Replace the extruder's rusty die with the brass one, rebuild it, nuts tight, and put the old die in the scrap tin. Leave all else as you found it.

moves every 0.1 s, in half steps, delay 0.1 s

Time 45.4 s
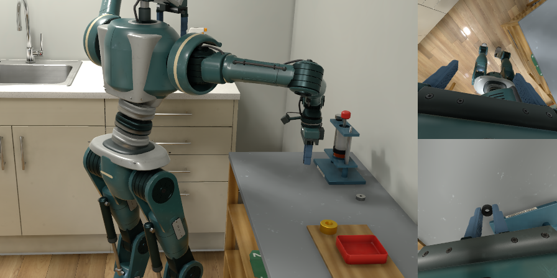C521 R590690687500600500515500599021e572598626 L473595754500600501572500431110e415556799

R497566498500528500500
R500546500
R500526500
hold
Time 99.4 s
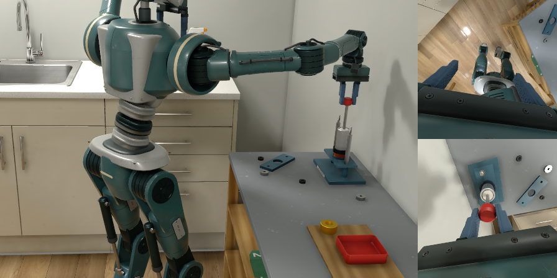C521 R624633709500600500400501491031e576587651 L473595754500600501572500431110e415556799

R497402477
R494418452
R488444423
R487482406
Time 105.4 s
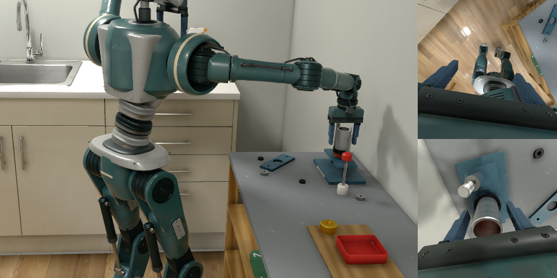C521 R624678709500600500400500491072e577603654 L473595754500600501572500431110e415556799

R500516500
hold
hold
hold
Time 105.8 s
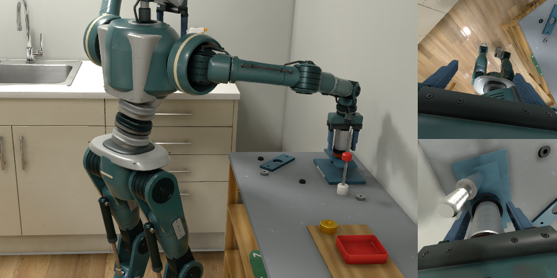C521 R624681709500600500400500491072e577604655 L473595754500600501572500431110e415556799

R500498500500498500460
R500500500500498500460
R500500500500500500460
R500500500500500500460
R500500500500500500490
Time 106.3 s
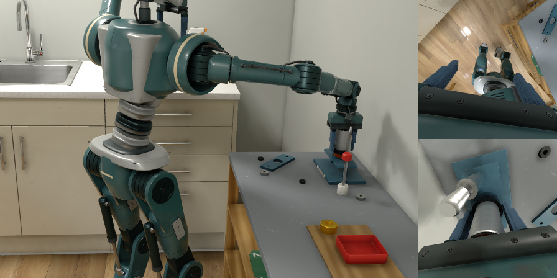C521 R624681709500600500400500491057e577604655 L473595754500600501572500431110e415556799

R500500500500500500490
R500494500500500500490
R500486500
R491474499
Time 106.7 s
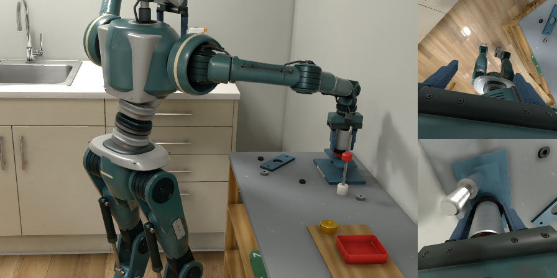C521 R624679709500600500400500490057e577604654 L473595754500600501572500431110e415556799

R475464499
R449472495
R421498492
R405526487
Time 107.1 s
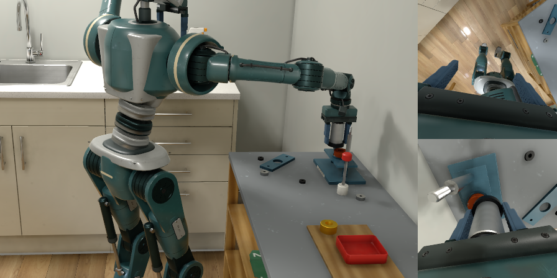C521 R614675708501600500400501490057e577600645 L473595754500600501572500431110e415556799

R402544488
R407556488e494510471
R415566491e497514486
R430572493e498518499
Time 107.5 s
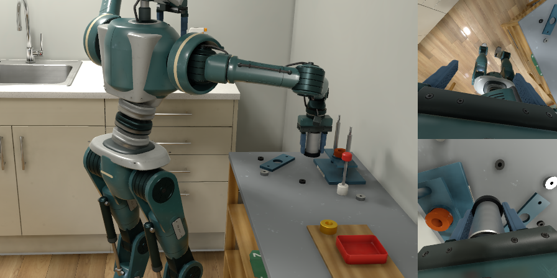C521 R594687706501600500400501491057e576602639 L473595754500600501572500431110e415556799

R448576494
R469564498502500501500
R487546499
R498524499
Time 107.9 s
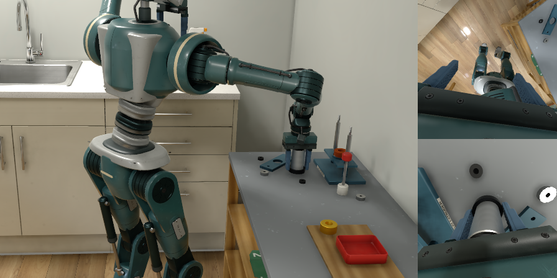C521 R586701705500600500400500491057e575608641 L473595754500600501572500431110e415556799

R500510500
hold
hold
R500504500500500500515
hold
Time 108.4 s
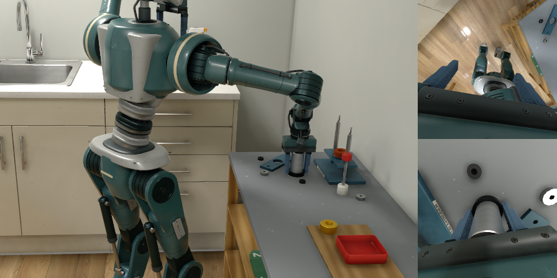C521 R586702705500600500400500491057e575608641 L473595754500600501572500431110e415556799

hold
hold
R500496500
R500486500
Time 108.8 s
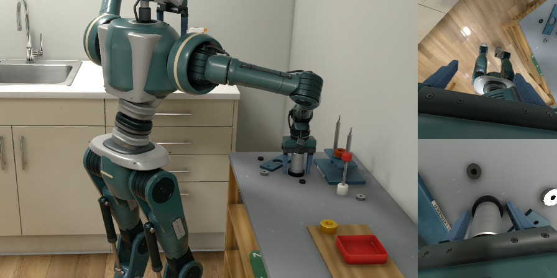C521 R586702705500600500400500491072e575608641 L473595754500600501572500431110e415556799

R500474500
R500456500
R502438501
R500422500
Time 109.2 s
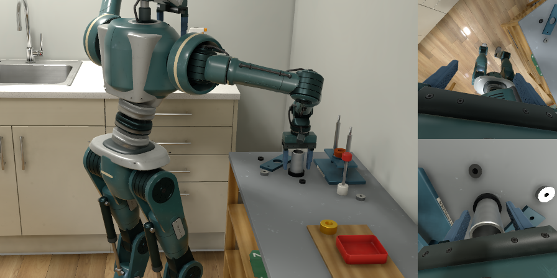C521 R586695705500600500400500491072e575605638 L473595754500600501572500431110e415556799

R503414499
R518420501500504500500
R537432504500506500500e503472499
R563450508499510502500
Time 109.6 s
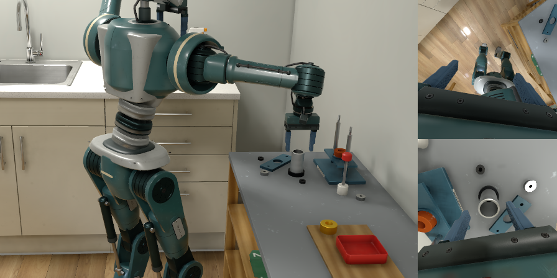C521 R589677705500600501400501492072e575599634 L473595754500600501572500431110e415556799

R580464511499512502500
R590480510498512499500
R594492510499510497500
R593504509500510500500
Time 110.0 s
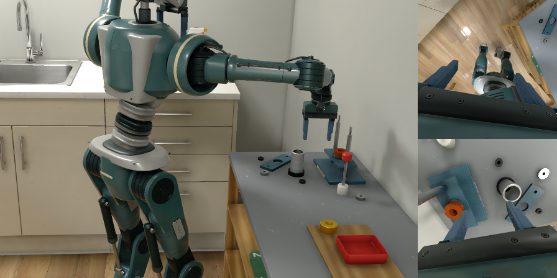C521 R606670707500600500400500501072e576598642 L473595754500600501572500431110e415557799

R586514508500510500500
R566522507501508498500
R542528504499506497500
R522518502
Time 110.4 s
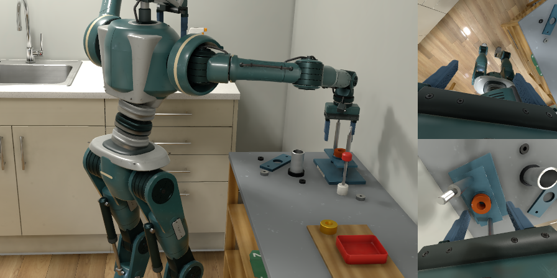C521 R622673709499600500400499507072e577601652 L473595754500600501572500431110e415557799

hold
R500502500
hold
hold
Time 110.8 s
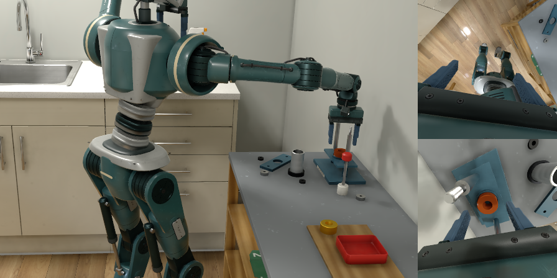C521 R624675709500600500400500508072e577602653 L473595754500600501572500431110e415557799

R500500500
R500512500500500500490
R501534503
R501544503
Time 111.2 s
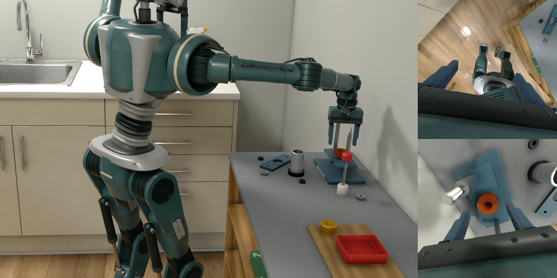C521 R624677709500600500400500508066e577603654 L473595754500600501572500431110e415557799

R502538501
R500524500
hold
hold
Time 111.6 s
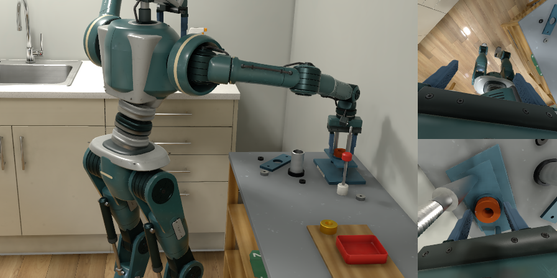C521 R624684709500600500400500508062e577606656 L473595754500600501572500431110e415557799

hold
R500500500500500500460
R500500500500500500460
R500500500500500500460
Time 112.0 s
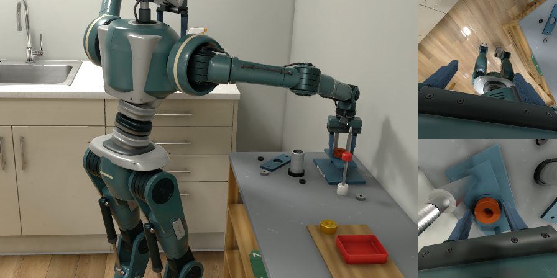C521 R624684709500600500400500508051e577606656 L473595754500600501572500431110e415557799

R500500500500500500460
R500500500500500500490
R500500500500500500490
R500494500500500500490
R500482500
R500462500
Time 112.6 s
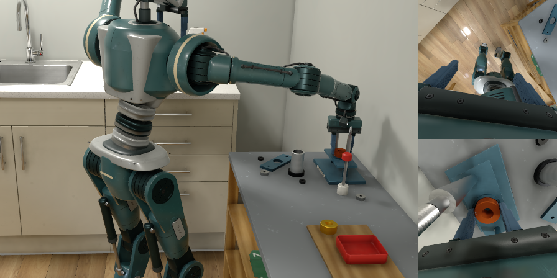C521 R624684709500600500400500508047e577605655 L473595754500600501572500431110e415557799

R497440501
R489420498
R476410493
R457414486
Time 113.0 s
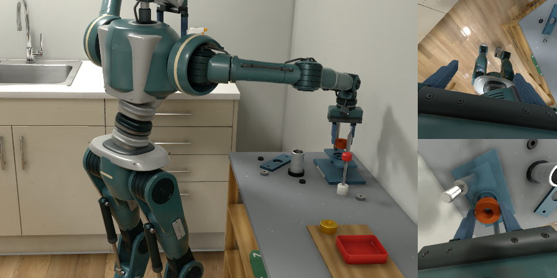C521 R623670709501600500400501508047e577598649 L473595754500600501572500431110e415557799

R436428478e493466435
R419454472e488476430
R409484469501500503500e486490431
R406512467e484504437
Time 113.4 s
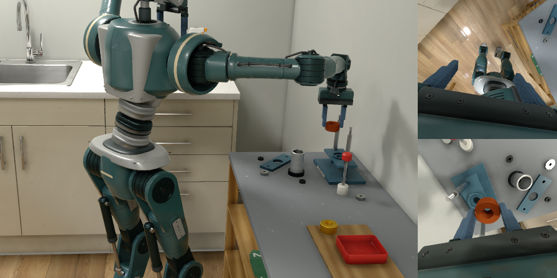C521 R608657704501600500400501508047e575593634 L473595754500600501572500431110e415556799

R407530468e483508443
R411548470
R419558472
R427566475
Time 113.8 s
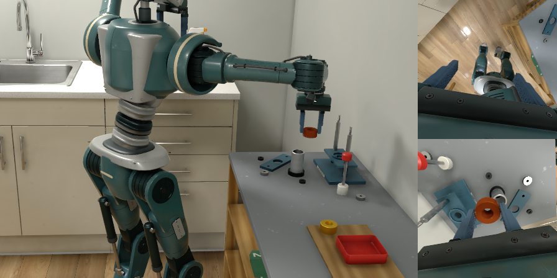C521 R589665697500600500400500508047e571596624 L473595754500600501572500431110e415556799

R435574477
R444582480
R452588483
R465586488
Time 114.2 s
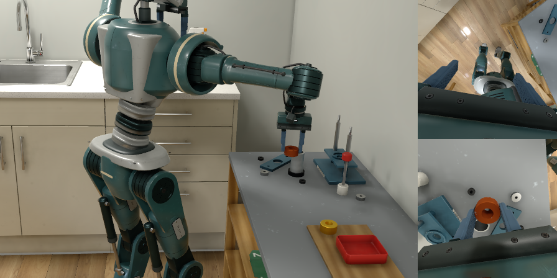C521 R575682692500600500400500508047e571601622 L473595754500600501572500431110e415556799

R479580492e508516521
R490564497
R498542499
R498524499
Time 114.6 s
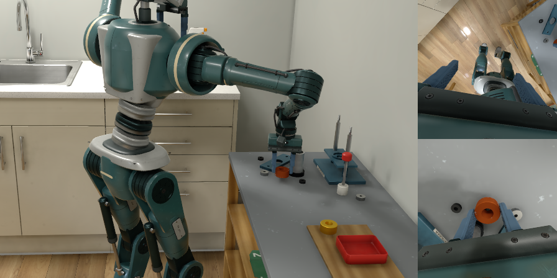C521 R571698691500600500400500508047e572605627 L473595754500600501572500431110e415556799

hold
R500500500
hold
hold
R500502500500500500515
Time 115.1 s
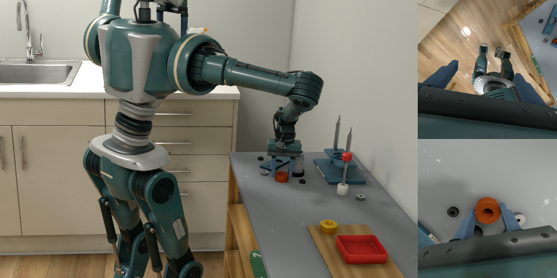C521 R571700691500600500400500508047e572605627 L473595754500600501572500431110e415556799

hold
hold
hold
R500498500
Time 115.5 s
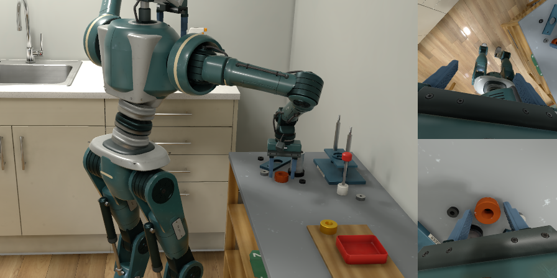C521 R571700691500600500400500508062e572605627 L473595754500600501572500431110e415556799

R500494500
R500486500
R500480500
R503476490
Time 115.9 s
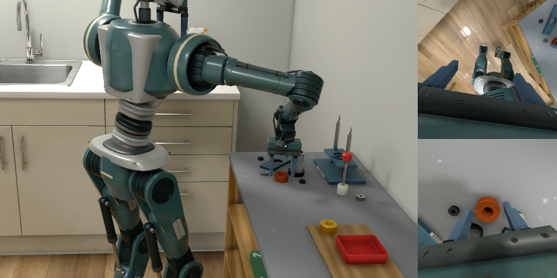C521 R571698691500600500400500508062e572604626 L473595754500600501572500431110e415556799

R509474470
R512476444
R520480421
R524486405
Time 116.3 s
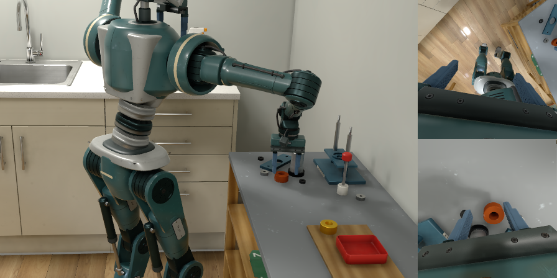C521 R574693679500600500400500508062e566602614 L473595754500600501572500431110e415556799

R525490401
R523492400
R523492400
R525494401
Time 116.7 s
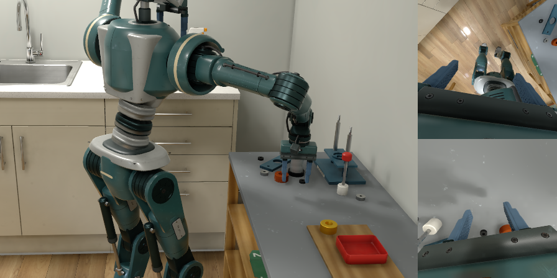C521 R579691658500600500400500508062e553599597 L473595754500600501572500431110e415556799

R527496402
R525496401e442496456
R525498401e448498462
R525498401e456498469
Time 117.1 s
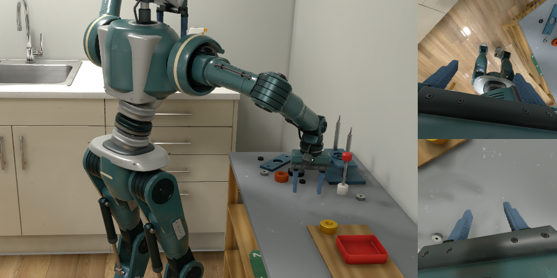C521 R585690636500600500400500508062e541598588 L473595754500600501572500431110e415557799

R525498401e459496475
R525498401
R525498401
R521498410
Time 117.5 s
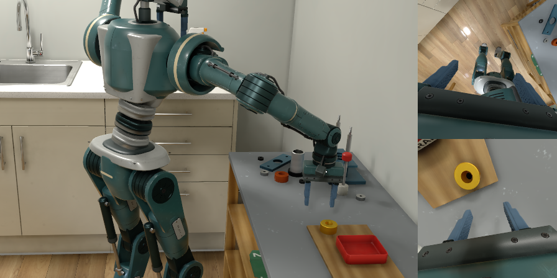C521 R591689614500600500400500508062e533596583 L473595754500600501572500431110e415556799

R518500427
R512500453e493506496
R505500480
hold
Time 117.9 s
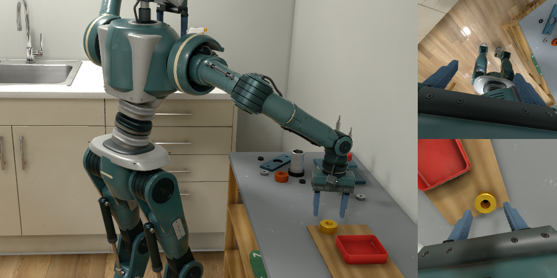C521 R593689603500600501400500508062e531597582 L473595754500600501572500431110e415556799

hold
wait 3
R499500502
hold
hold
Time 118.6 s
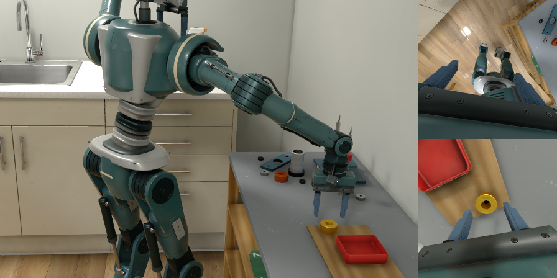C521 R593689603500600500400500508062e531597582 L473595754500600501572500431110e415556799

hold
R503522499
R505544499
R505544499
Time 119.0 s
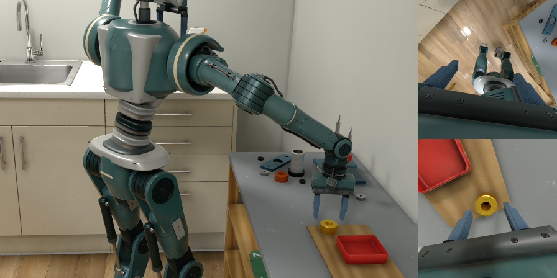C521 R594694603500600500400500508062e534597584 L473595754500600501572500431110e415556799

R503530499
R500514500500500500500
hold
hold
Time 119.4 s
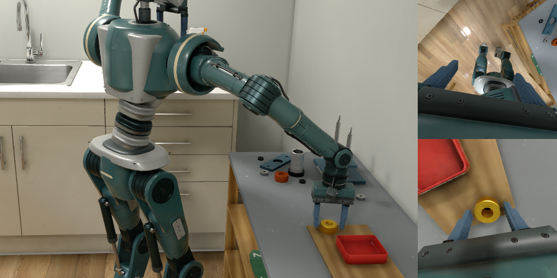C521 R594698603500600500400500508062e536598585 L473595754500600501572500431110e415556799

R500500500500500500460
R500500500500500500460
R500500500500500500460
R500500500500500500460
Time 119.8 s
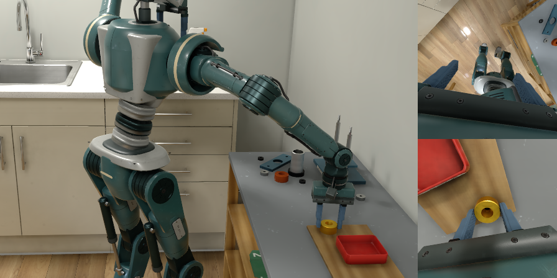C521 R594698603500600500400500508047e536598585 L473595754500600501572500431110e415556799

R500498500500500500490
R500490500500500500490
R500474500500500500490
R499452502e475496487
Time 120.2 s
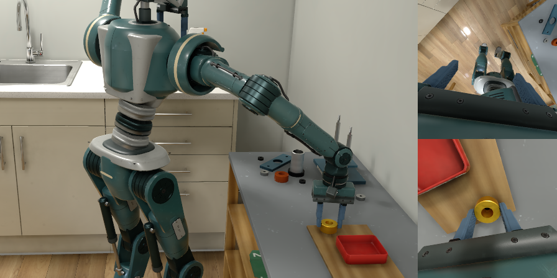C521 R594696603500600500400500508047e535598584 L473595754500600501572501431110e415556799

R501434503e470498484
R504412509e469490486 Le500500500
R505396515e469486489
R506390525e481488493
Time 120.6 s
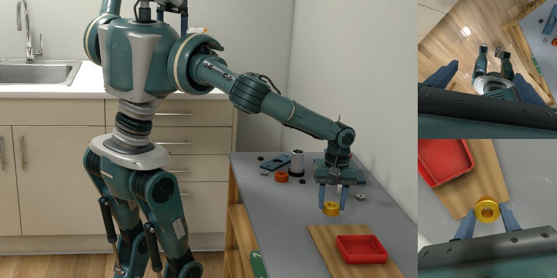C521 R595678605500600500400500508047e528596581 L473595754500600501572501431110e415556799

R509392531e492492498
R511396539e503494502
R514400546e521498508
R517404557
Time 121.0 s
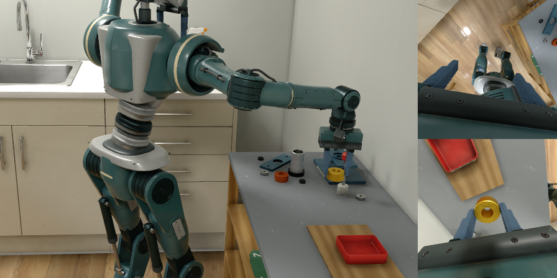C521 R597655613500600500400500508047e528594581 L473594754500600501572501431110e415556799

R520408563
R520418571
R524422577
R524430584e568508543
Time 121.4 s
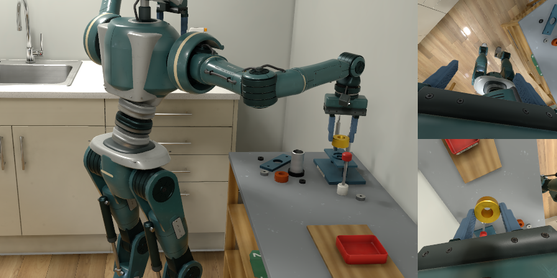C521 R601636628500600500400500508047e539593587 L473595754500600501572501431110e415556799

R525438590500502500500e572512551
R527448595
R529456599
R530468602
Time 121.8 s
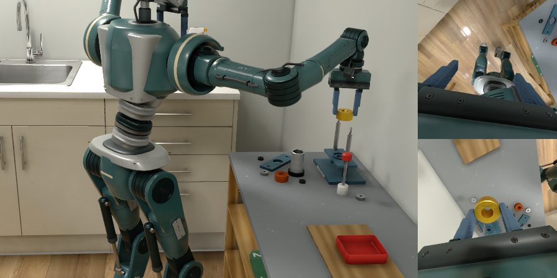C521 R607625648500600500400500509047e556595600 L473594754500600501572501431110e415556799

R530478605
R529492606
R529504606
R529518604
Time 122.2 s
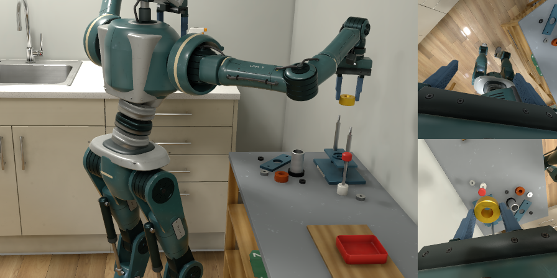C521 R613623671499600500400499509047e569596618 L473595754500600501572501431110e415556799

R528530601e532502578 Le500500500
R527546595
R525558587
R522572576
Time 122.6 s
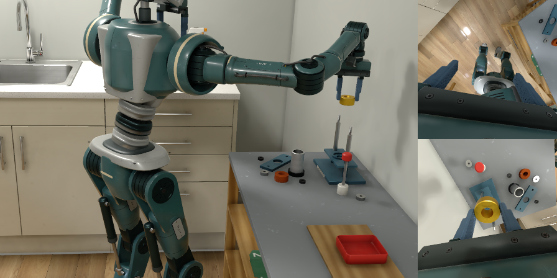C521 R619632692499600500400499509047e575598636 L473595754500600501572501431110e415556799

R521582566
R518592555
R514600543
R509604531501498498500
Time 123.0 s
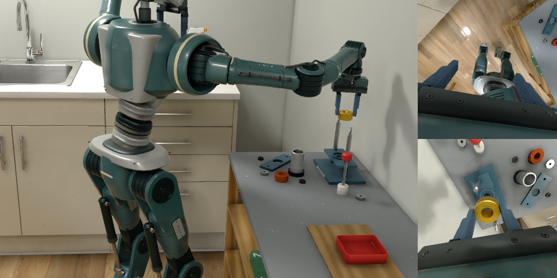C521 R623652705499600500400499509047e577605647 L473595754500600501572500431110e415556799

R507604523
R506594513
R503578507
R502554501
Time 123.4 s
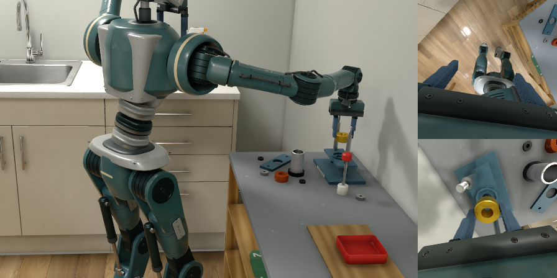C521 R624673709499600500400499508047e576612652 L473595754500600501572500431110e415556799

R501532498
R499512497
R498502499
hold
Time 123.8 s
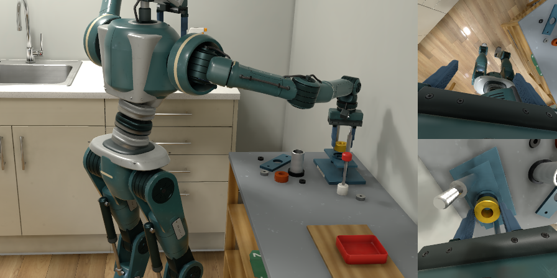C521 R624677709500600500400500508047e575614652 L473595754500600501572500431110e415556799

hold
R500514500
R502530501
R502534501
R500524500
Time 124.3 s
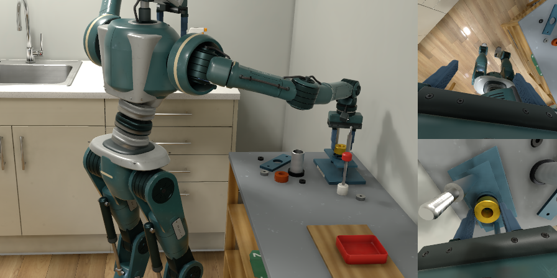C521 R624682709500600500400500508047e575616654 L473595754500600501572500431110e415556799

R498512499
R500502500
hold
hold
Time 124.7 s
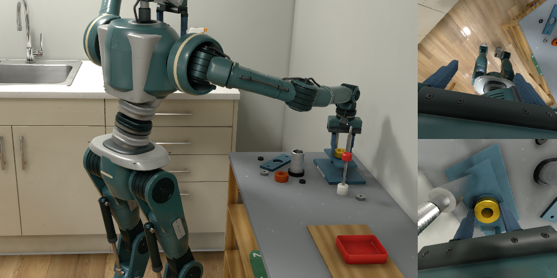C521 R624684709500600500400500508047e575617654 L473595754500600501572500431110e415556799

R500504500500500500525
hold
hold
hold
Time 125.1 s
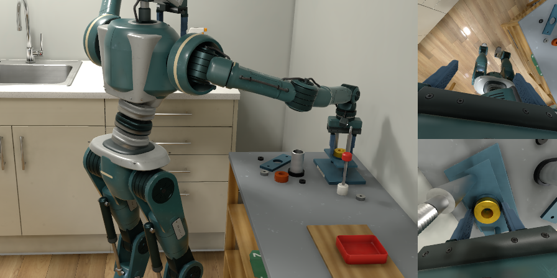C521 R624685709500600500400500508064e575617655 L473595754500600501572500431110e415556799

hold
hold
R500498500
R500492500
R500486500
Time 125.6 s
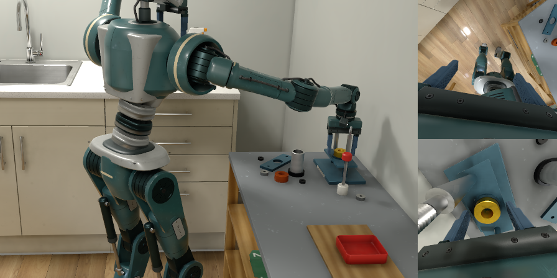C521 R624684709500600500400500508072e575617654 L473595754500600501572500431110e415556799

R500480500
R499468502
R496450500500498500500
R485438498500494500500
